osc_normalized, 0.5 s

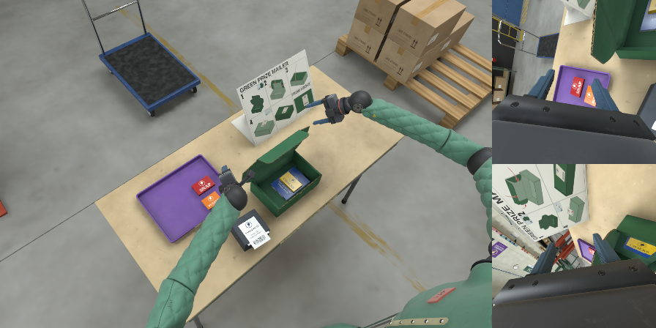R 886 -424 236, 65 43 -63, -69 0 -72, 70. L 878 36 217, 64 -43 -63, -71 -2 -71, 71. Base. Camera 334 470 1393, 39 -37 -84, -65 -76 3

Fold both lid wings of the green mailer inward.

[0.081, 0.063, -0.060, 0.000, 0.000, 0.000, -0.27, 0.118, -0.131, 0.028, 0.015, -0.015, -0.007, -0.29, -0.001, 0.000, 0.001]
